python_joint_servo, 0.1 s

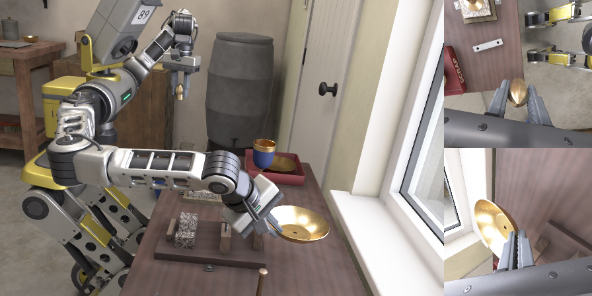R joints 89 74 -82 66 -64 64 -135, 553 -487 123, 58 36 -73, -62 -39 -68, 3. L joints 140 23 -95 109 138 -90 155, 275 37 262, 0 1 -100, -94 33 1, 28. Torso joints 238. Base. Camera 430 -1142 550, 0 93 -37, 100 4 9
right.servo_j([1.560, 1.293, -1.432, 1.160, -1.122, 1.117, -2.356])
right.gripper.move(0.003)
left.servo_j([2.447, 0.400, -1.661, 1.905, 2.416, -1.579, 2.699])
left.gripper.move(0.028)
torso.move(0.238)
base.move(0.000, 0.000, 0.000)

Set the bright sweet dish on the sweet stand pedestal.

right.servo_j([1.641, 1.319, -1.390, 1.248, -1.161, 1.213, -2.271])
right.gripper.move(0.000)
left.servo_j([2.448, 0.401, -1.660, 1.907, 2.417, -1.579, 2.700])
left.gripper.move(0.000)
